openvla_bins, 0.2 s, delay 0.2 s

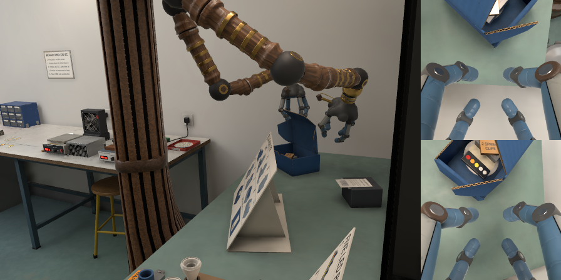R 538 -31 1597, -10 74 67, 96 -10 26, 60, tips 0 -40 179, 39 0 179, 0 40 179, -40 0 179. L 445 -114 1910, 9 99 7, -96 11 -26, 61, tips 0 40 178, 40 0 179, 0 -40 179, -40 0 179. Base. Camera 629, -5 -96 -27

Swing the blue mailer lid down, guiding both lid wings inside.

129 128 129 128 128 128 77 128 128 128 128 128 128 128 128 128 128 128 128 129 129 128 128 128 128 79 128 128 128 128 128 128 128 128 128 128 128 128 128 128 128
